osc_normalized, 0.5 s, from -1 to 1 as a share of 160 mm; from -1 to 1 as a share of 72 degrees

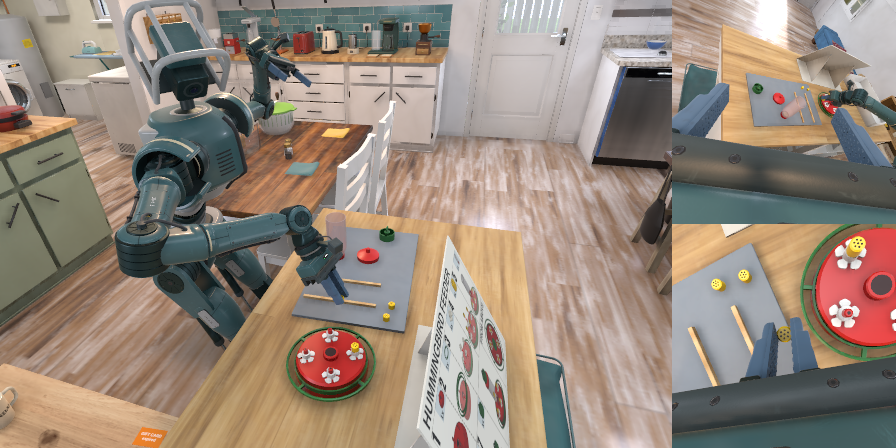R 468 -383 91, 46 -18 -87, -38 -92 -1, 15. L 293 244 439, 71 -59 -38, -49 -80 34, 110. Base. Camera 542 -1076 718, -9 84 -53, 100 8 -4

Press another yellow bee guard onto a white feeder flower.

[-0.189, -0.356, 0.035, -0.002, 0.002, -0.084, 1.00, 0.000, 0.000, 0.000, 0.000, 0.000, 0.000, -1.00, 0.000, 0.000, 0.000]
